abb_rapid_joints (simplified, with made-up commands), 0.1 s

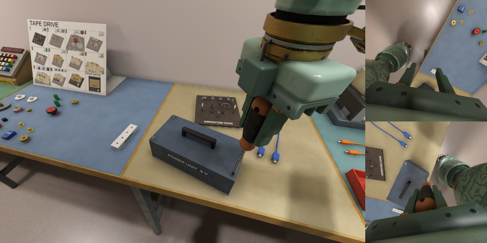R joints 148 35 -100 119 -85 105 121, 378 -115 1074, 0 1 -100, -96 -28 -1, 33. L joints 148 64 -101 101 -127 152 -113, 439 362 1123, -1 -1 -100, 100 0 -1, 50. Torso joints 215. Base. Head 0 43. Camera 204 1 1253, 73 0 -68, 0 -100 0
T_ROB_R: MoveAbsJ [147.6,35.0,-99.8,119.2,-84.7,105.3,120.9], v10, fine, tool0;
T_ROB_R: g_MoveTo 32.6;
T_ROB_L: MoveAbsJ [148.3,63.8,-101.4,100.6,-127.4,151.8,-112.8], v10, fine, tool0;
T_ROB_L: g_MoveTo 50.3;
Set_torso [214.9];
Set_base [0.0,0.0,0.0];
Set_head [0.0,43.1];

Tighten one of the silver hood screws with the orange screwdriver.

T_ROB_R: MoveAbsJ [147.6,35.1,-100.1,119.7,-84.7,104.9,137.8], v20, fine, tool0;
T_ROB_R: g_MoveTo 0.0;
T_ROB_L: MoveAbsJ [148.3,63.8,-101.4,100.5,-127.4,151.8,-112.8], v10, fine, tool0;
